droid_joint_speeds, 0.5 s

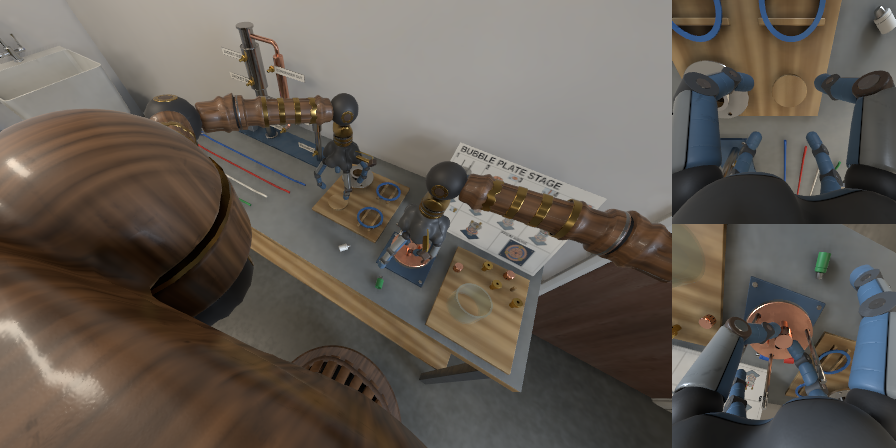R joints 16 82 -99 109 79 -84 25, 533 89 947, 0 0 -100, 36 93 0, 21, tips 0 -20 178, 116 0 176, 0 20 178, -116 0 177. L joints 70 82 -99 108 80 -84 88, 619 425 948, 0 0 -100, -65 -76 0, 117, tips 0 68 179, 68 0 179, 0 -68 179, -68 0 179. Torso joints 375. Camera 95 47 1608, 45 35 -82, 61 -79 0

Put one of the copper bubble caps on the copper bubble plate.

[0.00, -0.01, -0.01, -0.01, -0.02, 0.01, -0.01, 0.97, 0.000, 0.000, 0.000, 0.000, 0.000, 0.000, 0.000, 0.000, 0.000, 0.000, 0.000, 0.000, 0.00, 0.00, 0.00, 0.00, 0.00, 0.00, 0.00, 0.40, 0.000, 0.000, 0.000, 0.000, 0.000, 0.000, 0.000, 0.000, 0.000, 0.000, 0.000, 0.000, 0.000]
